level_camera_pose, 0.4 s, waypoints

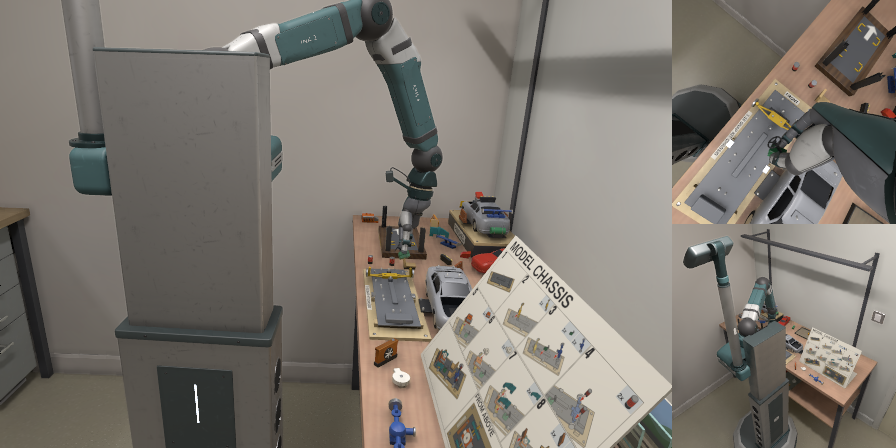R 184 421 1062, -14 75 -65, 0 65 76, 1, tips 16 36 124, 16 61 125, 6 45 63. Base. Camera 539, 1 32 95, 100 -3 0
R546605515486575435500565576001t500500500i500500500m500500500 B500500500

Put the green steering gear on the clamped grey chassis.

R542608514500573432452560564000t501509497i501490497
